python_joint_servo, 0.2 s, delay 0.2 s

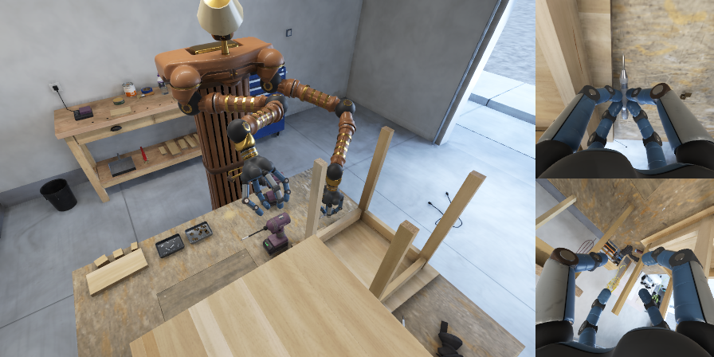R joints -50 93 75 107 122 81 31, 847 -223 517, 69 5 -72, -5 100 2, 88, tips 0 -53 178, 54 0 178, 0 54 178, -54 0 179. L joints 41 80 -108 91 -102 72 -79, 717 214 88, 2 0 -100, -67 -74 -1, 13, tips 0 17 176, 16 -3 176, 3 -16 175, -15 3 175. Torso joints 516. Camera 1406 -570 1225, -64 38 -66, 52 85 -2
right.servo_j([-0.880, 1.620, 1.317, 1.868, 2.121, 1.415, 0.545])
right.gripper.move(0.088)
right.move_thumb(0.000, -0.053, 0.178)
right.move_index(0.054, 0.000, 0.178)
right.move_middle(0.000, 0.054, 0.178)
right.move_ring(-0.054, 0.000, 0.179)
left.servo_j([0.720, 1.397, -1.880, 1.587, -1.782, 1.253, -1.378])
left.gripper.move(0.013)
left.move_thumb(0.000, 0.017, 0.176)
left.move_index(0.016, -0.003, 0.176)
left.move_middle(0.003, -0.016, 0.175)
left.move_ring(-0.015, 0.003, 0.175)
torso.move(0.516)

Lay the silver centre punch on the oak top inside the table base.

right.servo_j([-0.880, 1.619, 1.318, 1.867, 2.121, 1.414, 0.546])
right.move_thumb(0.000, -0.053, 0.179)
left.servo_j([0.660, 1.453, -1.817, 1.485, -1.771, 1.234, -1.436])
left.gripper.move(0.000)
left.move_thumb(0.000, 0.010, 0.173)
left.move_index(0.005, 0.008, 0.170)
left.move_middle(-0.004, -0.007, 0.170)
left.move_ring(-0.006, -0.005, 0.170)
